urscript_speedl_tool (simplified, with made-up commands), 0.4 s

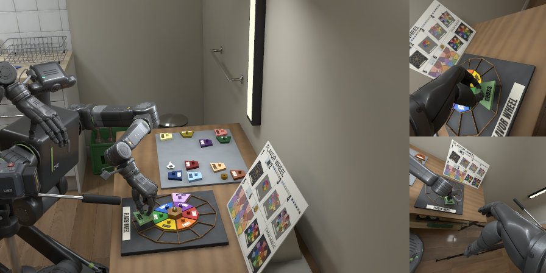R -483 604 1269, 0 100 1, 96 1 -28, 96, tips 15 -12 123, 21 106 124, 4 106 125, -13 107 122, -28 104 102. L -217 922 1337, 0 100 0, -90 0 43, 1, tips 16 -36 124, 16 -59 125, 6 -45 63, -10 -43 56, -22 -42 51. Base. Camera 997, -1 43 90, 100 1 0

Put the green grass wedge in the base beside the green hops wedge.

right: speedl(in_tool([0.002, 0.000, -0.001, 0.00, 0.00, 0.00]), a=5)
right: rq_move(0)
right: set_thumb([0.000, 0.000, 0.000])
right: set_index([0.000, 0.000, 0.000])
right: set_middle([0.000, 0.000, 0.000])
right: set_ring([0.000, 0.000, 0.000])
right: set_little([0.000, 0.000, 0.000])
left: speedl(in_tool([0.001, -0.001, 0.002, 0.00, 0.00, 0.00]), a=5)
left: rq_move(254)
left: set_thumb([0.000, 0.000, 0.000])
left: set_index([0.000, 0.000, 0.000])
left: set_middle([0.000, 0.000, 0.000])
left: set_ring([0.000, 0.000, 0.000])
left: set_little([0.000, 0.000, 0.000])
set_base([0.000, 0.000, 0.000])
